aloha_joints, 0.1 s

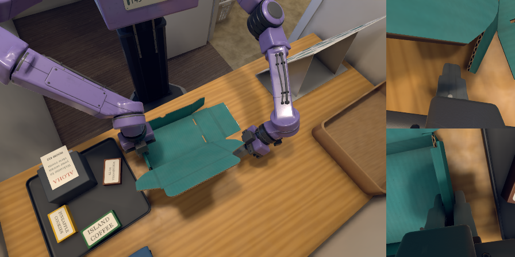R joints 114 40 38 107 -73 -57 75, 494 -224 43, 11 -3 -99, 0 -100 3, 13. L joints 68 15 99 38 -43 -75 -91, 643 53 27, 0 -65 -76, -87 38 -32, 0. Torso joints 766. Base. Camera 748 -216 713, -35 25 -90, 46 89 7
[1.186, 0.257, 1.727, 0.663, -0.746, -1.312, -1.583, 0.00, 1.988, 0.694, 0.665, 1.860, -1.270, -0.999, 1.315, 0.14, 0.766, 0.000, 0.000, 0.000]

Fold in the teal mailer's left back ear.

[1.180, 0.318, 1.680, 0.837, -0.794, -1.208, -1.494, 0.00, 1.978, 0.684, 0.661, 1.856, -1.277, -0.997, 1.320, 0.09, 0.766, 0.000, 0.000, 0.000]
